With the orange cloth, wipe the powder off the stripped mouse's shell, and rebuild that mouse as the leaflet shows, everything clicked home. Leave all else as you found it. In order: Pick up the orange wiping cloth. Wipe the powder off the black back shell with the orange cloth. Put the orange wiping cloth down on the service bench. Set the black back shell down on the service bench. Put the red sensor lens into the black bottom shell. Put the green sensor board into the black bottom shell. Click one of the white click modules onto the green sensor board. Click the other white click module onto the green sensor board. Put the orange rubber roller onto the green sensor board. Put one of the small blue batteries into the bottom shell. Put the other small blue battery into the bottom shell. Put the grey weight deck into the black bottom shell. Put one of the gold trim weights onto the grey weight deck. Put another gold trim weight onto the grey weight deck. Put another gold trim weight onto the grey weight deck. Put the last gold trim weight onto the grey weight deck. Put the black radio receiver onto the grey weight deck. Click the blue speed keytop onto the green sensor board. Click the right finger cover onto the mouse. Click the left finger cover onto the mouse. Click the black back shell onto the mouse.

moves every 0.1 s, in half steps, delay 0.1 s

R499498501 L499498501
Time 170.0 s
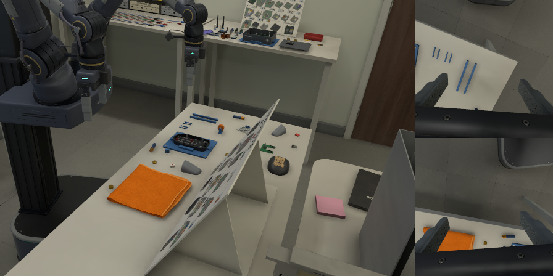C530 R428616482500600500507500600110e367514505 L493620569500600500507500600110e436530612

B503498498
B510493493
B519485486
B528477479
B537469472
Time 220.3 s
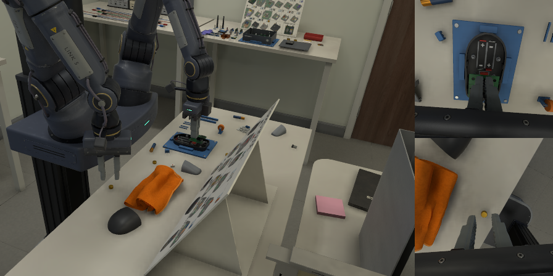C530 R446644443500600500401500484024e409517439 L499644506500600500535500594003e467520535

L501500502
L501504502
L500508500
L498510501
L499510503
L499512503
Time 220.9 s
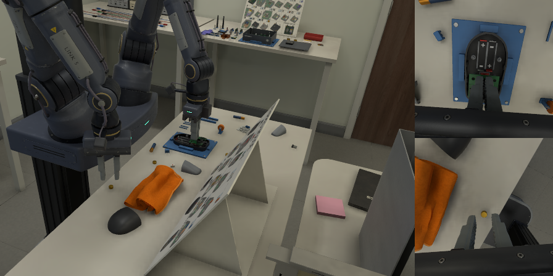C530 R446644443500600500401500484024e409517439 L499646505500600500535500594003e469521533

L499510503
L499506503
L499504503
hold
hold
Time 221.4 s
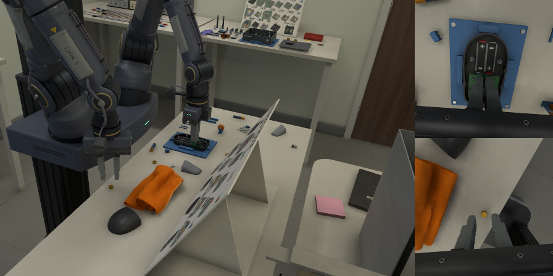C530 R446644443500600500401500484024e409517439 L499648505500600500535500594003e470522532

hold
L498498501500500500510
hold
hold
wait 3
L498484501
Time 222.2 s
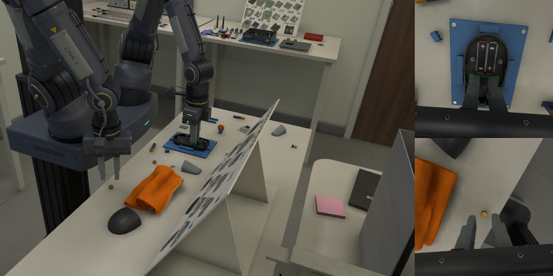C530 R446644443500600500401500484024e409517439 L499648505500600500535500594013e470522532

L497456499
L491442482500514500512
L477452457500538500500
L466472434500562500500
L461488421500574500500
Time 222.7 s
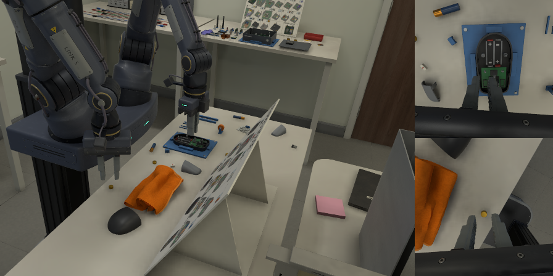C530 R446644443500600500401500484024e409517439 L495638497500600500557500582024e464519536

L458496413500578500500e497516465
L457498414500576500500e498520460
L459502421498570501500e503522463
L468510439498558501500
L481520462500538500500
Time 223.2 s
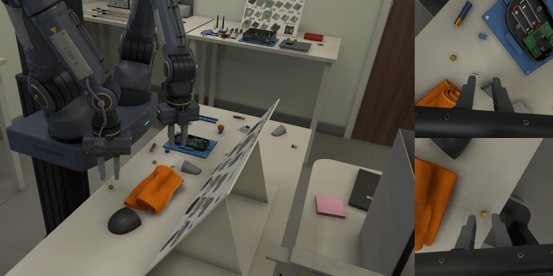C530 R446644443500600500401500484024e409517439 L485639476500600500595500532025e465523527

L490532480
L495530493498504501500
hold
hold
hold
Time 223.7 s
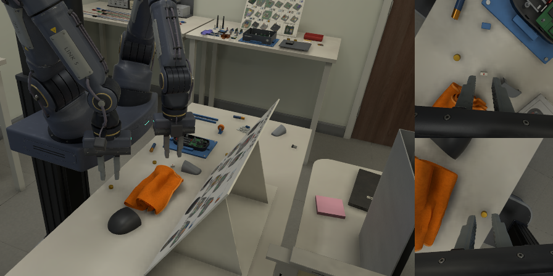C530 R446644443500600500401500484024e408517439 L484644473500600500597500524025e466527523

L498518501
L498536501
L499544503
L499534503
L499518503
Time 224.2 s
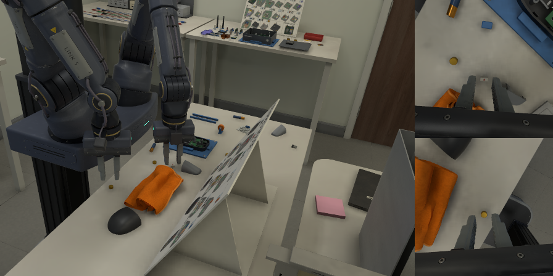C530 R446644443500600500401500484024e409517439 L484651473500600500597500524025e467530519

L499506503
hold
L499498503499500498475
hold
L499498503500500500500
hold
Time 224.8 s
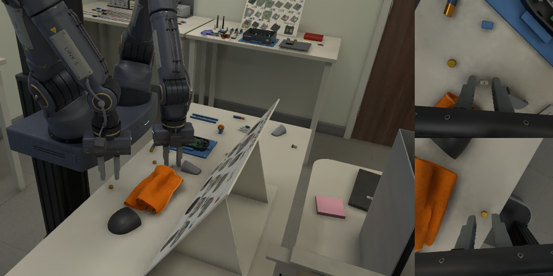C530 R446644443500600500401500484024e408517439 L484652473500600500597500524025e467531518

hold
hold
hold
hold
L500474500
L501448504500502500500
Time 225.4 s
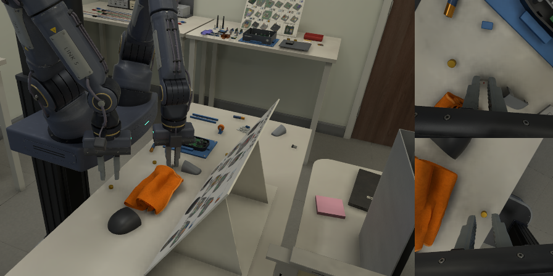C530 R446644443500600500401500484024e409517439 L484651473500600500597500524012e467530519

L512432519500512500500
L526436541500524500500
L544458565500542500500
L557484581500554500500
L562498590500558500500
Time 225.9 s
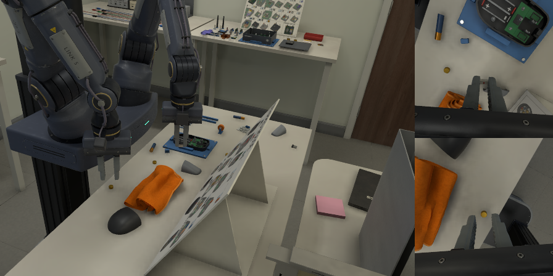C530 R446644443500600500401500484024e409517439 L493638485500600500600500496012e473522535

L557502581500554500500
R499498503 L543512563499544498500
L527522543500530500500
L513530523500514500500
L506532511
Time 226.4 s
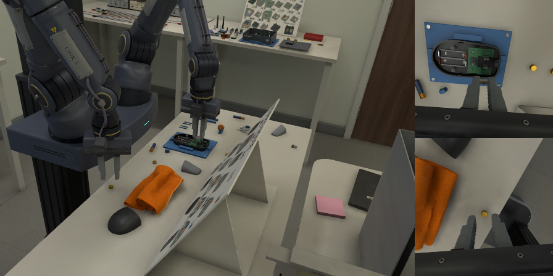C530 R446644443500600500401500484024e408517439 L503642499499600499593500464012e483523545

L501520504
L499506503
hold
hold
L498504501
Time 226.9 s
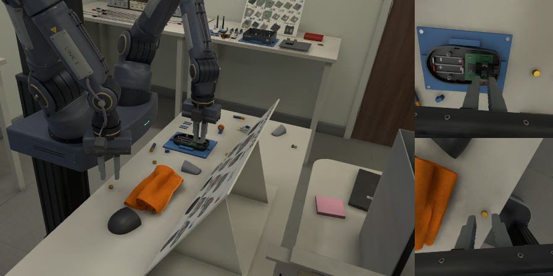C530 R446644443500600500401500484024e408517439 L503645500500600499593500464012e484524543

L498508501502502499500
L500510500
L500510500
L499510503
L499512503
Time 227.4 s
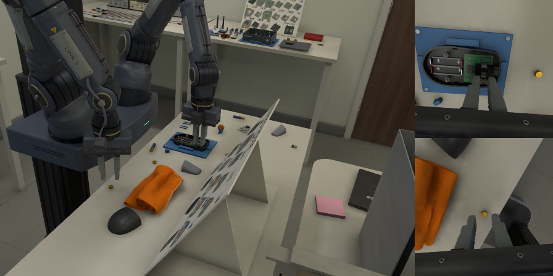C530 R446644443500600500401500484024e409517439 L503648499500600500593500463012e484525541

L499512503
L499514503
hold
hold
L499508503
